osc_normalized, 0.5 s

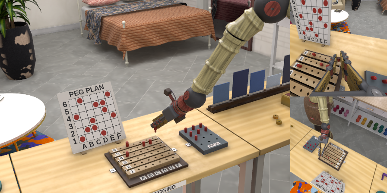R 687 384 103, 74 12 -66, 17 -99 0, 11. Camera -404 1189 851, 75 -52 -41, -59 -81 -5

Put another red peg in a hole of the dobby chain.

[0.026, 0.035, -0.082, 0.000, 0.000, 0.000, 1.00]
